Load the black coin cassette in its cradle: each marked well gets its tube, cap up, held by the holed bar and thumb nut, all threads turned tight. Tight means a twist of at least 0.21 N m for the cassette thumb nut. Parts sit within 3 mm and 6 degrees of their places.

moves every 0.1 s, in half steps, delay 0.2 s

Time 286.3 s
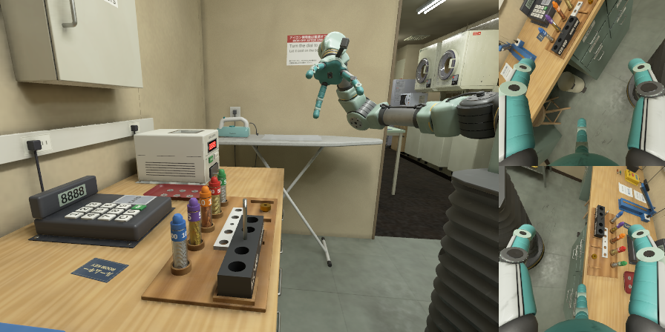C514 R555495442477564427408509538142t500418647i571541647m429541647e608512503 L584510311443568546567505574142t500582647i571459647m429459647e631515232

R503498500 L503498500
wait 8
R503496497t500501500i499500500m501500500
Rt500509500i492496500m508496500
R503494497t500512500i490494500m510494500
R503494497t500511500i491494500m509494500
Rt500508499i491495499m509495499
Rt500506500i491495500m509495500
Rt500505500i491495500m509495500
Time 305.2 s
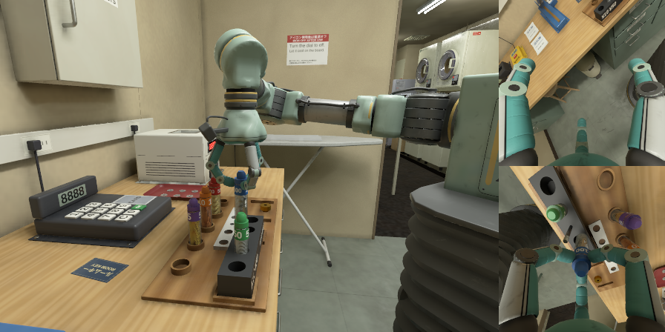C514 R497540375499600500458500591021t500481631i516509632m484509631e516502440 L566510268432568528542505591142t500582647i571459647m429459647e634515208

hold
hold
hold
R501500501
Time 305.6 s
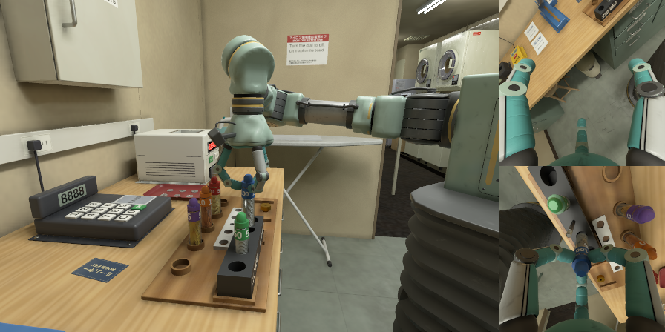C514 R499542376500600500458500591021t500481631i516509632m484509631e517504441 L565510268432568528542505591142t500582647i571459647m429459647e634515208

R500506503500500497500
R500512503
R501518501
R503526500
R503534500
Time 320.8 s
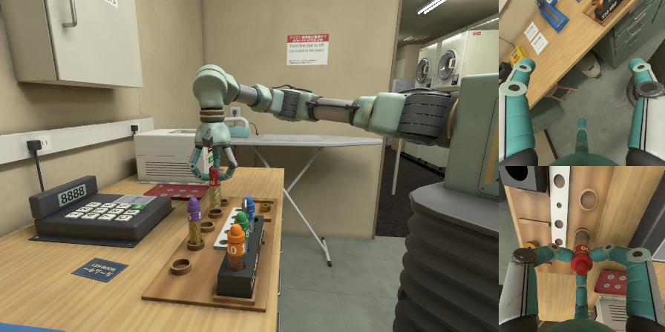C514 R477547417500600500413500550025t500478632i518510632m483509632e532502460 L565510269432568528542505591142t500582647i571459647m429459647e634515208

R569472391t500508496
R581488393
R589494402
R589500419
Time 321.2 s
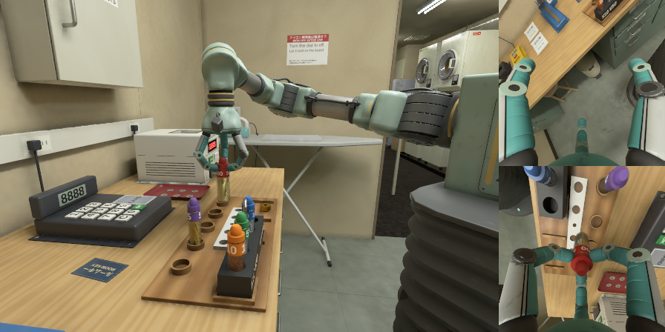C514 R486539402500600500413500550025t500479631i518510632m483509632e529498456 L565510268432568528542505591142t500582647i571459647m429459647e634515208

R579506436
R556512460
R531514480
hold
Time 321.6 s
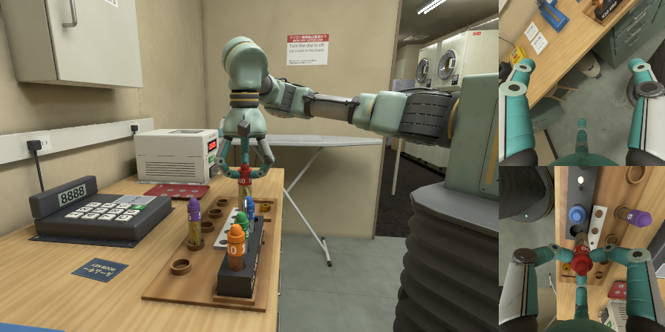C514 R499540389500600500413500550025t500479632i518510632m483509632e525498452 L565510268432568528542505591142t500582647i571459647m429459647e634515208

R504504499
R503498500
hold
hold
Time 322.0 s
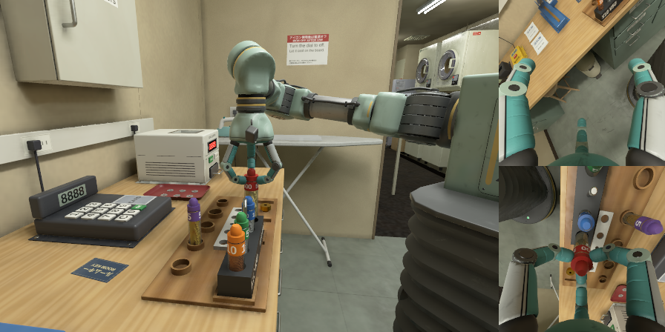C514 R501542388500600500413500550025t500479632i518510632m483509632e525499452 L565510268432568528542505591142t500582647i571459647m429459647e634515208

R501500501
R501504501
R500512503
R501516501
R501526501
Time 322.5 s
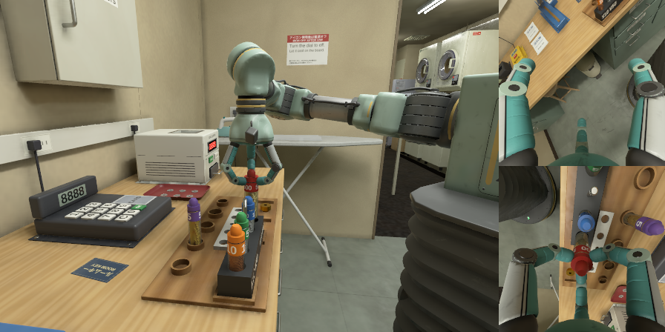C514 R501543388500600500413500550025t500479632i518510632m483509632e525500452 L565510268432568528542505591142t500582647i571459647m429459647e634515208

R503534500m512495493
R503540500
R503540500
R503532500
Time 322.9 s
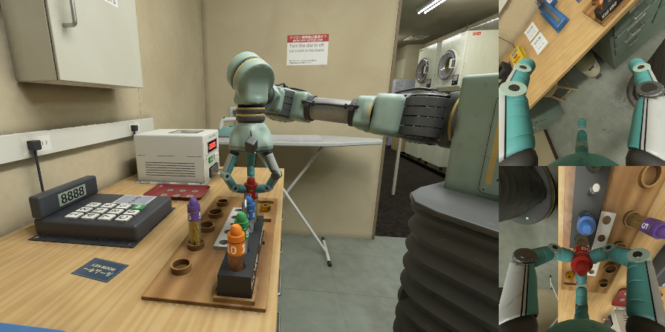C514 R501548388500600500413500550025t500479632i518510632m483509632e525502452 L565510268432568528542505591142t500582647i571459647m429459647e634515208

R503520500499500501500
R503508500
hold
hold
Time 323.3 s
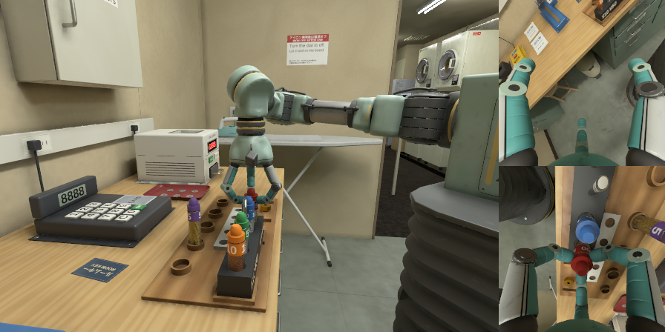C514 R501553388500600500413500550025t500479632i518510632m483509632e525504453 L565510268432568528542505591142t500582647i571459647m429459647e634515208

hold
R503498500t500504498i493497496m507497497
R503496500t500500499i499500500m501500500
Rt500498500i501501500m499501500
R503494503t500499500i500500499
R499494511t500499500i501500500m499501500
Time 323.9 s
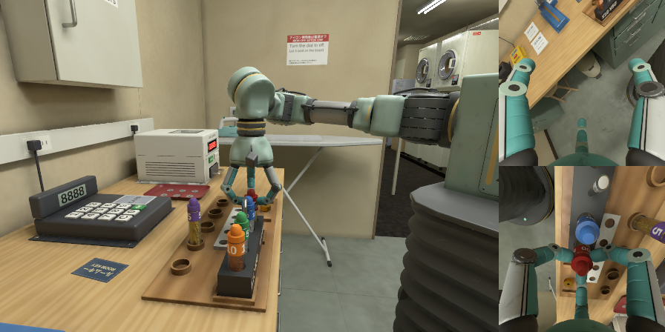C514 R501554388500600499413500550026t500479632i518511632m482510632e526505453 L565510268432568528542505591142t500582647i571459647m429459647e634515208

R495492524497500500500t500498500i502501500m498501500
R490492542489498499500t500489502i510506503m490506502
R485492557479494500500t500482509i520512513m483510512
R481496569473492500500t500472514i518511514m482511514
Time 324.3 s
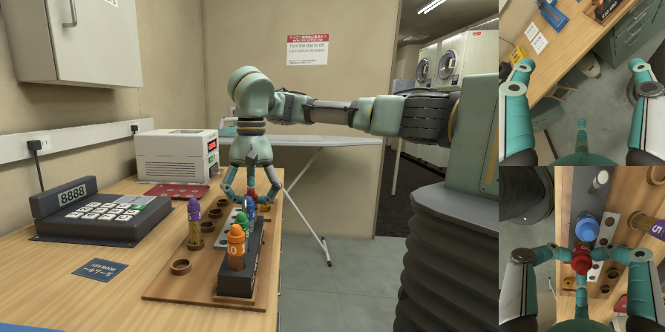C514 R500553389500600499413500550030t500476632i520512632m481511632e526504454 L565510268432568528542505591142t500582647i571459647m429459647e634515208

R480498573470492500500t500483511i511506509
R478498574472492499500t500495505
R478502571472492499500t500504501
R480510567477494499500
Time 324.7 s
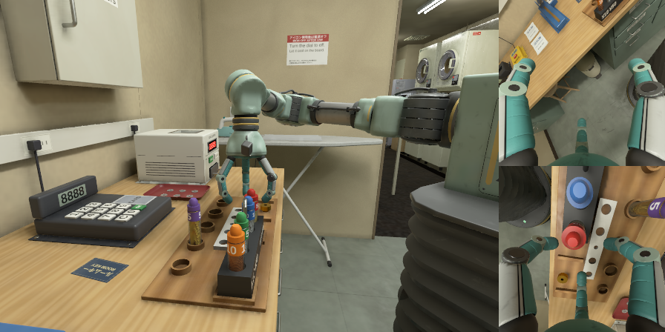C514 R498553398500599487412507546078t500450645i540523646m461522646e536506464 L566510269432568528542505591142t500582647i571459647m429459647e634515208

R483518559480494499500
R491522541
R496518522
R500512508
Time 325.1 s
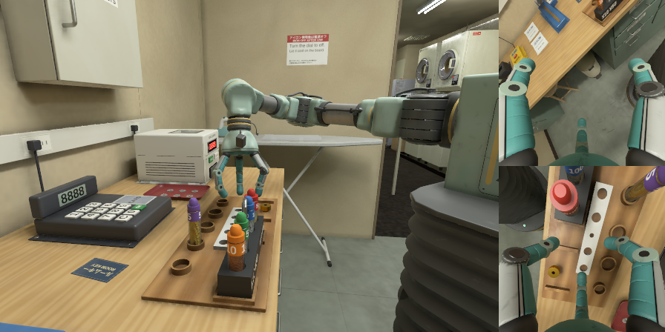C514 R494554408502596473410514542076t500454647i540523646m460523647e545507471 L565510268432568528542505591142t500582647i571459647m429459647e634516208

R501504501
hold
hold
R503510500
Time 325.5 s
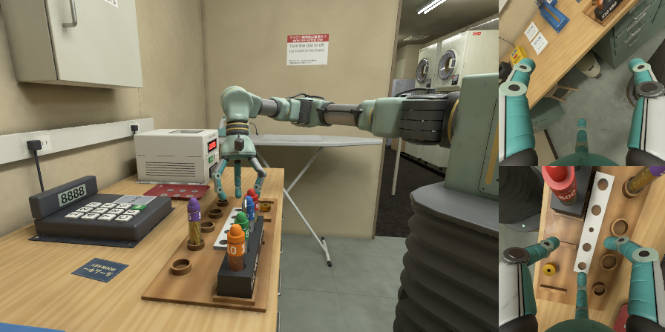C514 R493557411503596471410515540076t500454647i540523646m460523647e547508472 L565510268432568528542505591142t500582647i571459647m429459647e634516208

R503524500499500501500
R503542500
R503550500
R501544499
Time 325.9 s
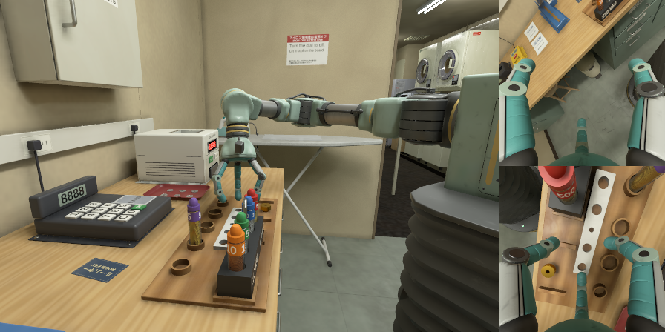C514 R493559411502596471410515540076t500454647i540523646m460523647e547508472 L565510268432568528542505591142t500582647i571459647m429459647e634515208

R501532501
R502518509
R503506519
R504500540
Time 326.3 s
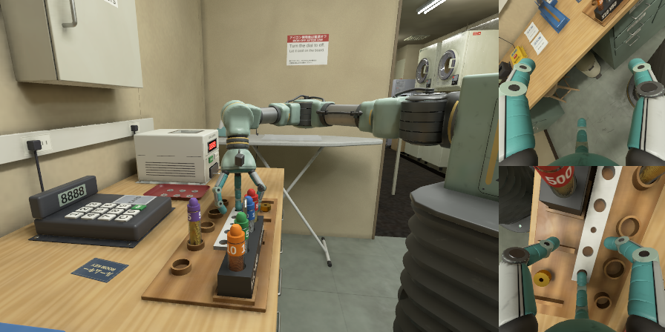C514 R493566411502595470410515540076t500454647i540523646m460523647e547509472 L565510268432568528542505591142t500582647i571459647m429459647e634516208

R506498560
R507498573
R506496575
R506496563
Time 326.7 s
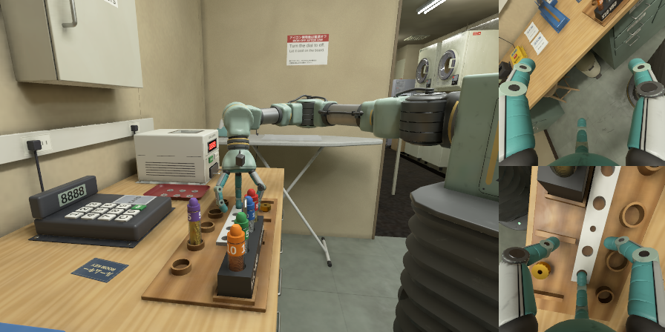C514 R494567418502595470410515540076t500454647i540523646m461523647e550509474 L565510268432568528542505591142t500582647i571459647m429459647e634515208

R505496544
R503488521
R503476506
R501456499
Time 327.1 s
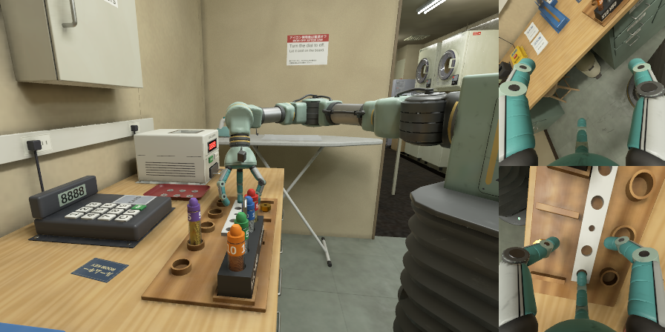C514 R494567427502595470410515540076t500454647i540523646m461523647e555508477 L565510269432568528542505591142t500582647i571459647m429459647e634516208

R500442497t500504498i496498498m504498496
R496442490507494502500t500505497i496498497
R491454481514486501500t500505496i494497494m505497494
R486474470522478504500t500502500i497498500m502499500
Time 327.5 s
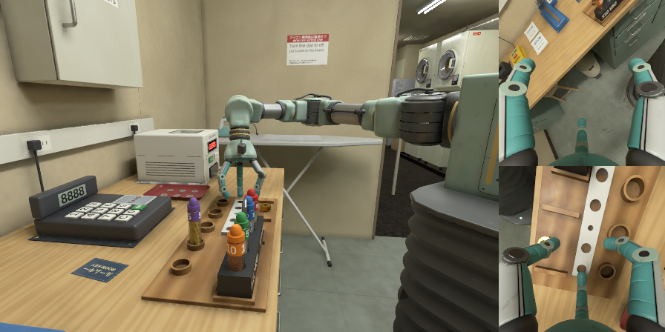C514 R494561428502595470410515540071t500456645i538522645m463521645e556508477 L565510268432568528542505591142t500582647i571459647m429459647e634516208

R483488464528472504500t500507498i492495498m508495498
R482498460531470507500t500502499i498499499m502499499
R482504460531468507500t500506498i492496497m508495497
R485510462529472508500t500510496i488493494m512493494
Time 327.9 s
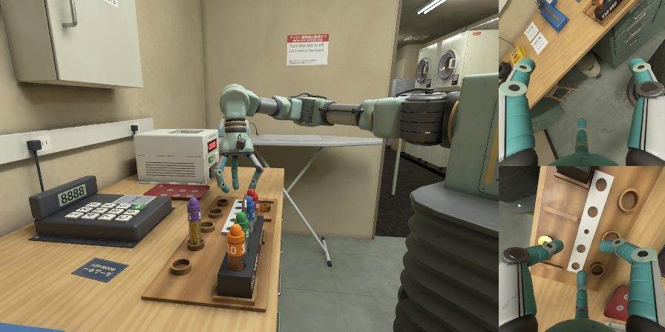C514 R492557424503598482405509531057t500462643i531518642m469518642e549508474 L565510268432568528542505591142t500582647i571459647m429459647e634516208

R487516468524476508500t500500499i502501500m498501500
R491518478517484506500t500495499i508504501m492504501
R496516487m490506502
R500510494i505503500
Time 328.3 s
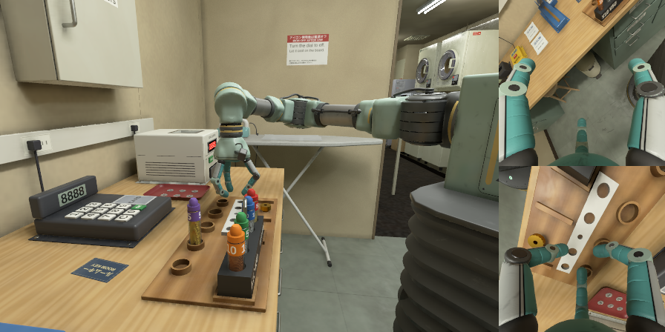C514 R489559418501600497401501517046t500467640i526515639m474515639e541508468 L565510268432568528542505591142t500582647i571459647m429459647e634515208

hold
R501500499
hold
hold
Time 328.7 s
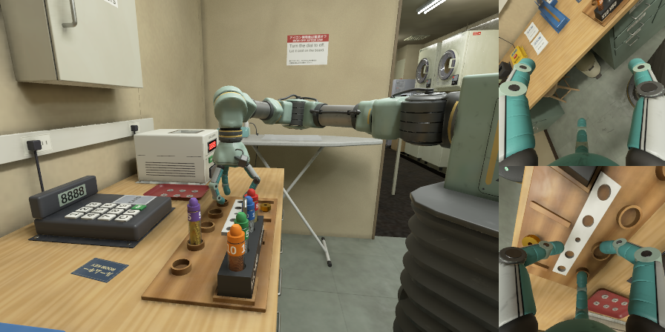C514 R488561417500600500401500514061t500462640i533519640m467519640e539509466 L565510269432568528542505591142t500582647i571459647m429459647e634515208

hold
R503506500500498500500
R506518500
R507536499500496500500
R508548500500494500500
R506550500
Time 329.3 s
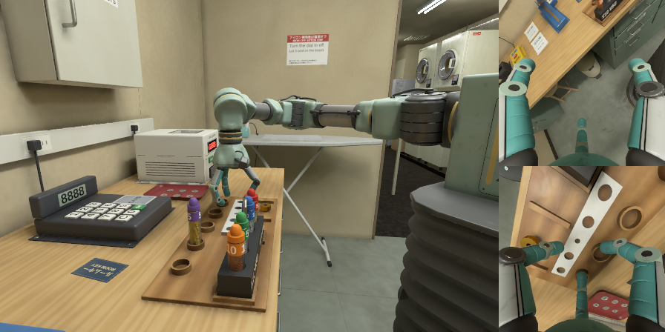C514 R488563417500600500401500514061t500462640i533519640m467519640e539509466 L565510268432568528542505591142t500582647i571459647m429459647e634515208

R506544500
R503532500
R503524500t500502498i497498496m503498496
R503516500i498499499m502499499
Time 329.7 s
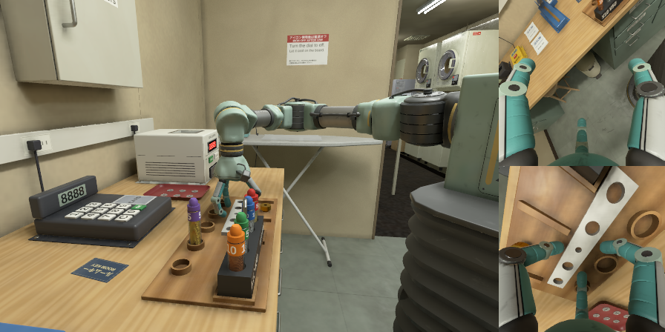C514 R489571417500600500401500511061t500462640i533519640m467519640e539511467 L565510268432568528542505591142t500582647i571459647m429459647e634515208

R503514500t500505498i495497499m505497499
R503512500t500502497i497498495m503498495
R501514501t500503496
R500512500
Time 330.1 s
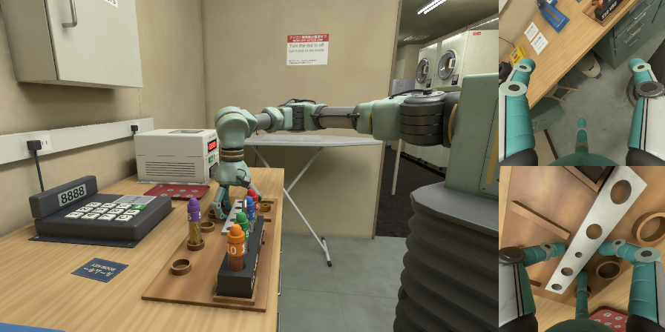C514 R489573417500600500401500511053t500465638i530517638m470517638e539511467 L566510268432568528542505591142t500582647i571459647m429459647e634515208

Rt500501502i499499501m501499501
Rt500504503i495497501m505497501
Rt500506502i492495499m508495499
Ri492495498
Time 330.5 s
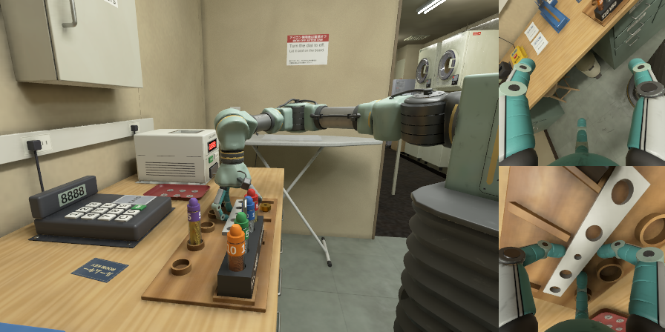C514 R489574417501600500401501511050t500466634i528516634m472516634e539512467 L566510268432568528542505591142t500582647i571459647m429459647e634516208

Rt500508497i491494493m508495493
R499500501t500507496i497496497m502497497
R499486501t500506496i501497498m499498499
R500462500i503497500m497498501
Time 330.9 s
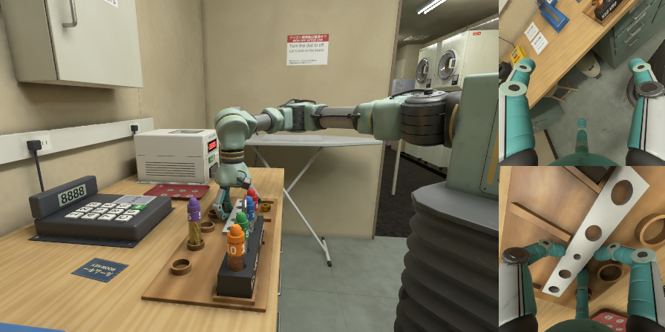C514 R489574417501600500401501511040t500467635i521515632m479514632e539512466 L566510268432568528542505591142t500582647i571459647m429459647e634516208

R501436499t500506497m498497500
R503408494t500507497i500495499m500496499
R505384487t500508497i499494498m501495498
R506370471500502500500i498494498e474470478 Le500500500
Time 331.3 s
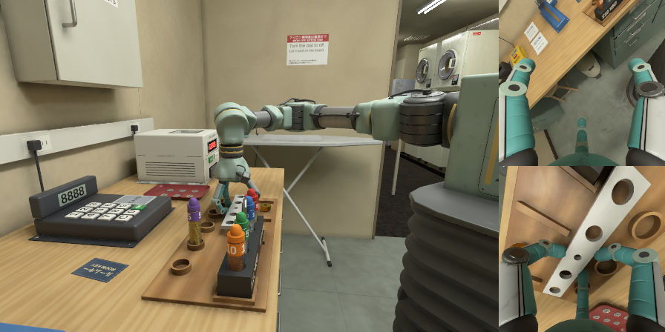C514 R489569417500600500401500511042t500467633i522515632m478515632e539511467 L565510269432568528542505591142t500582647i571459647m429459647e634516208

R509368451i499494498m501494499
R513382426
R516402402500502500500m500494499
R520428382500502500500e431462425
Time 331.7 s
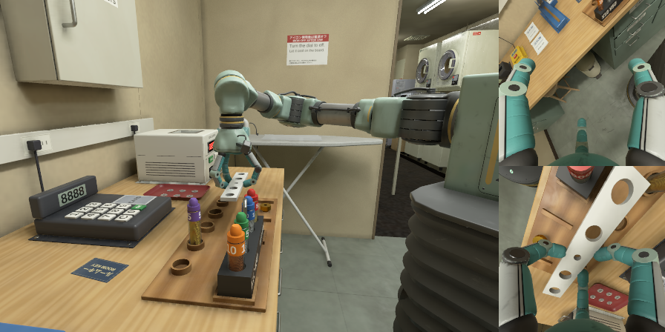C514 R489550413500600499401500512041t500467633i522515632m479515632e537507464 L565510269432568528542505591142t500582647i571459647m429459647e634515208

R520456368e429468416
R522476361500502500500i500494499m499495499
R522490358500502500500
R520496365i501495499
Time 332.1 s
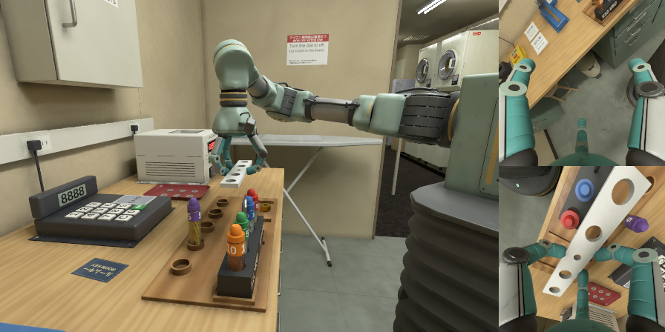C514 R492539394500600500401500513041t500467633i522515632m479514632e527501454 L565510268432568528542505591142t500582647i571459647m429459647e634515208

R520500379500502500500
R517504406
R513508440
R507510472
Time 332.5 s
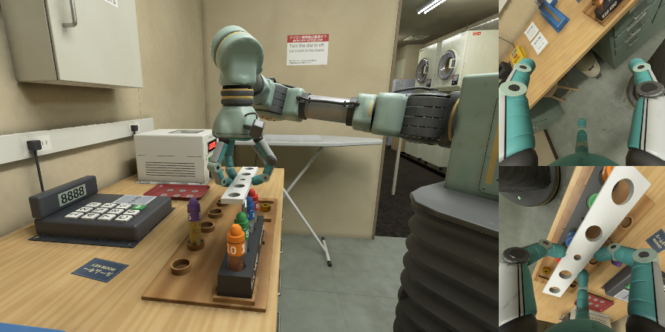C514 R495539373500600500401500514041t500467633i522515632m479514632e516499439 L565510268432568528542505591142t500582647i571459647m429459647e634515208

R503508492
hold
hold
hold
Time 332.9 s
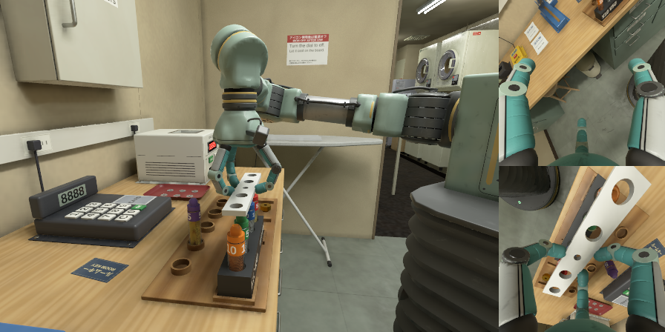C514 R496540368500600500401500514041t500467633i522515632m479514632e513500433 L566510268432568528542505591142t500582647i571459647m429459647e634515208

R500502500500500503500
R500506500500498506500
R500512500
R501516501
R501520501
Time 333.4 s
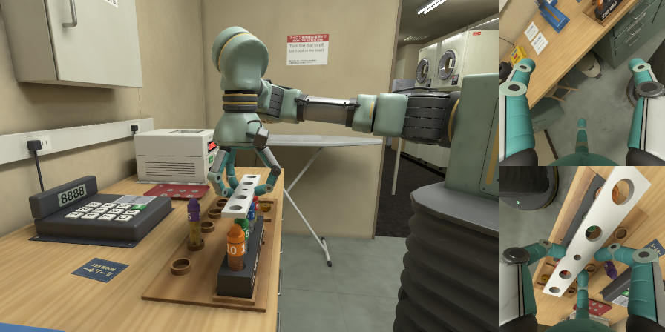C514 R495541367499600500401499514041t500467633i522515632m479514632e513501433 L565510268432568528542505591142t500582647i571459647m429459647e634515208

R501522501
R501524501
R501526501
R503524500
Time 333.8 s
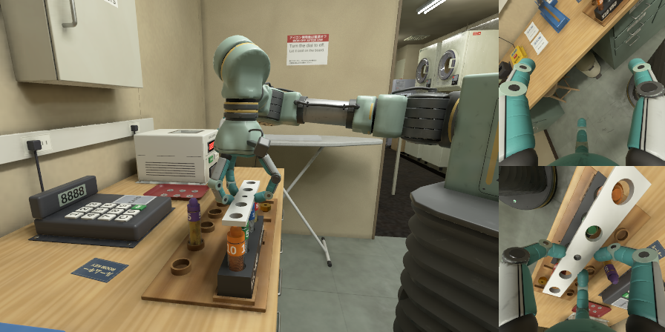C514 R495545367498600500401498513041t500467633i522515632m479514632e513503434 L565510268432568528542505591142t500582647i571459647m429459647e634515208

R503520500
R503512500
hold
hold
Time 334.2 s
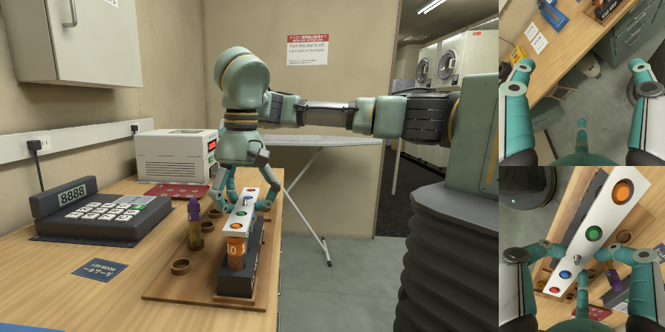C514 R495549367498600500401498513041t500467633i522515632m479514632e513505434 L565510268432568528542505591142t500582647i571459647m429459647e634515208

hold
Rt500506497i500497499m500497499
R501496501t500502499i500499500m500499500
R501494501t500499500i501500500m499500500
Rt500498502i502501500m498501500
R501494501t500497505i504502500m496502500
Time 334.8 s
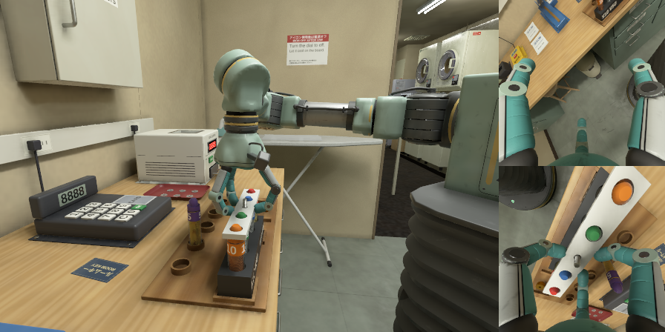C514 R495550367498600500401498513041t500467633i522515632m479515632e513506434 L565510268432568528542505591142t500582647i571459647m429459647e634515208

R503492500t500497506i504502502m495502501
R503482500t500495506i507503506m492503506
R503468503t500497502i506502506m493502506
R506450516500504500500t500501498i505501504
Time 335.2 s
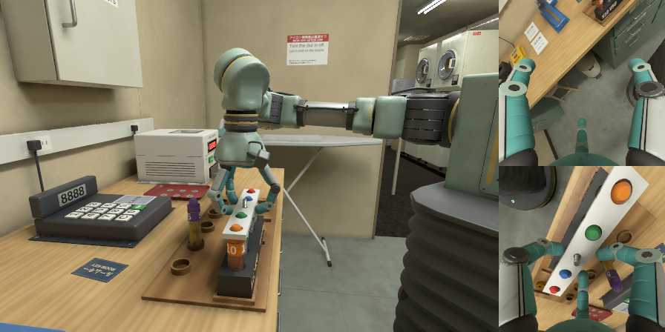C514 R495549367498600500401498513049t500463638i525517632m475517632e513505434 L566510268432568528542505591142t500582647i571459647m429459647e634515208

R511440533500510500500t500504497i497497496m503497496
R520454560500522500500t500511493i491494495m509494495
R525476583500534500500t500508494e537504567
R529500603500542500500i498498498m502499498
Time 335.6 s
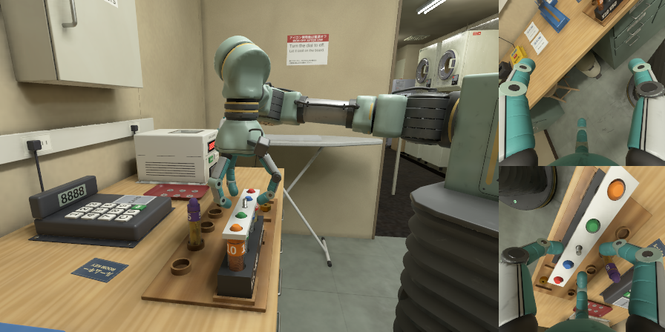C514 R496543369498600500401498515056t500463639i530518637m470518637e514502435 L565510268432568528542504591142t500582647i571459647m429459647e634515208

R532512615500548497500t500502500i498499499m501499499
R534518620500548497500t500498502i495497497m505497497
R536520622500548497500t500495502i498499500m502499500
R537520621499548499500t500501499
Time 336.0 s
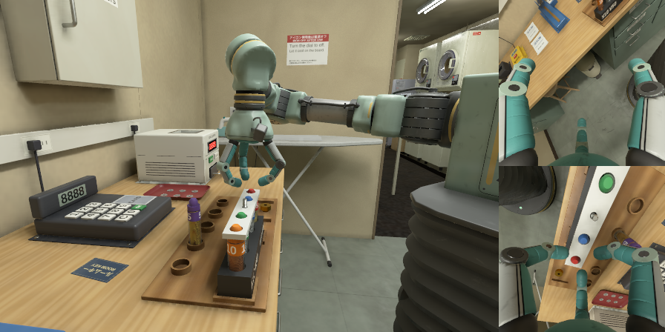C514 R500541383498600500406498534040t500471633i524514633m476514632e521503447 L566510268432568528542505591142t500582647i571459647m429459647e634515208

R536522619499548499500
R536520619499548499500t500504498
R534524618501546499500t500502499
R533532608501544499500t500503499i501500500
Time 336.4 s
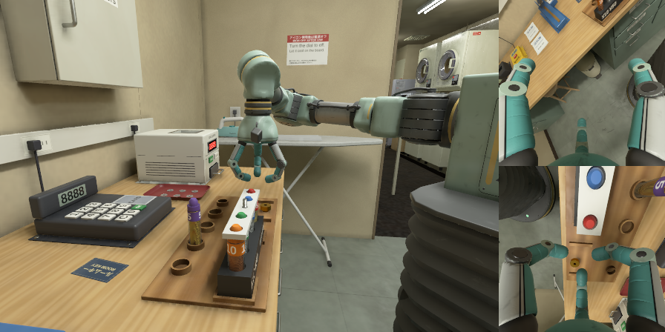C514 R505544403499600500418499558037t500470634i521512633m478512632e535506463 L565510268432568528542505591142t500582647i571459647m429459647e634515208

R528546593501540499500t500503500
R521562565500528500500t500502500
R514570539
R508562517
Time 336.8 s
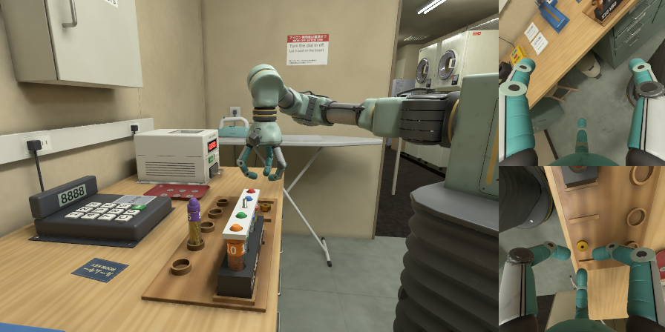C514 R510550420500600500435500576035t500474632i522512633m478513632e551507475 L566510269432568528542505591142t500582647i571459647m429459647e634515208

R505544506
R501522501500500500500
hold
hold
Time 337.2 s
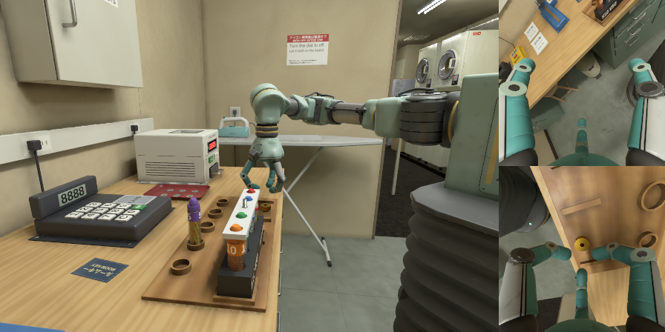C514 R511560425500600500440500580035t500474633i522513633m478513632e558507478 L565510268432568528542505591142t500582647i571459647m429459647e634515208

hold
R503512500
R503528500
R503550500
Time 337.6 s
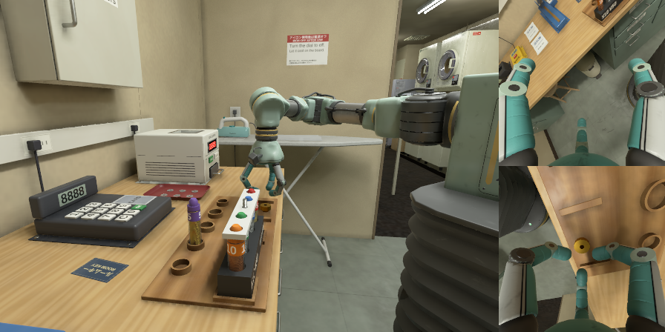C514 R511561425500600500440500580035t500474633i522513633m478513632e558507478 L565510268432568528542505591142t500582647i571459647m429459647e634515208

R503560500t500504500i496498500m503498500
R503556500t500505500m504498500
R501542499i495498500m504498500
Rt500503500i495498500m504498500
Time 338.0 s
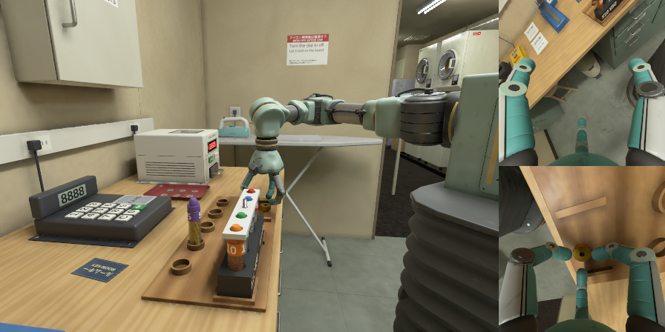C514 R511569425500600500440500580031t500477633i521512633m480512632e558507478 L565510268432568528542505591142t500582647i571459647m429459647e634515208

R503510500t500498500i500500499m501499500
R503502500t500501499i497498498m503498498
Rt500504497i494496496m507496496
Rt500507496i491494494m509494494
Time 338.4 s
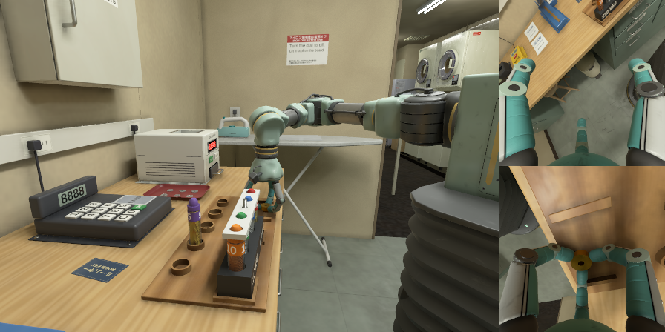C514 R511573425500600500440500580026t500478633i518511633m482511633e558507478 L565510268432568528542505591142t500582647i571459647m429459647e634515208

R503496500i492495495
R501484499
R501470499500498500500
R501450499500492500500
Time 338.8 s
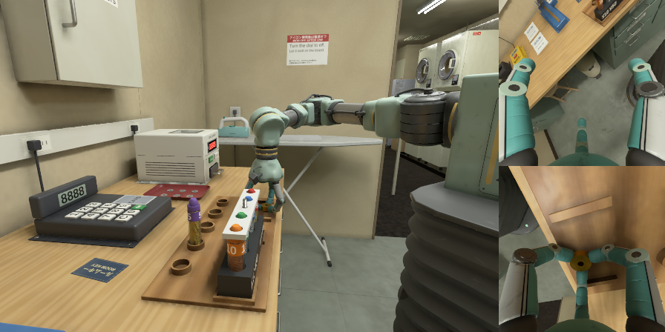C514 R511573425500600500440500580024t500479632i517510631m483510632e558507478 L565510268432568528542505591142t500582647i571459647m429459647e634515208

R501434499500484500500
R500420494500472500500
R499412490500462500500
R498414483500456500500
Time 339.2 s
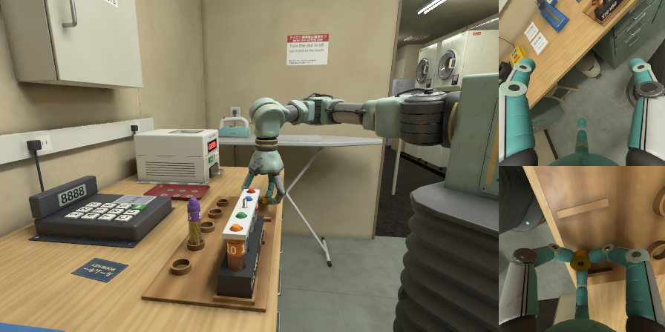C514 R511566425500600500437500577024t500479632i517510631m483510632e558507478 L565510268432568528542505591142t500582647i571459647m429459647e634515208

R497418476500454500500
R496424469500452500500
R495430462500452500500
R491434451500452500500
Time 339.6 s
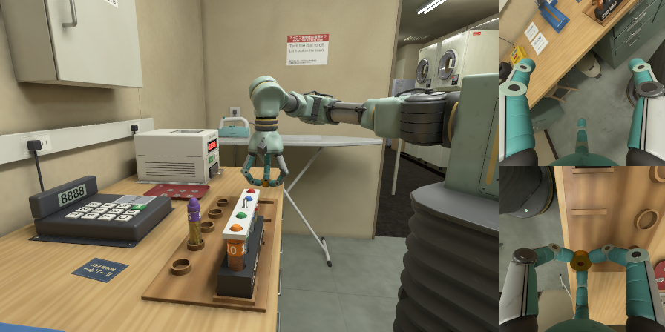C514 R511553423500600500420500560024t500479632i517510631m483510632e555506477 L565510268432568528542505591142t500582647i571459647m429459647e634515208

R487440439500452500500
R485446421500452500500i493494496m507494495e415494442 Le499502499
R482456406500452500500e410488431
R478468393500452500500
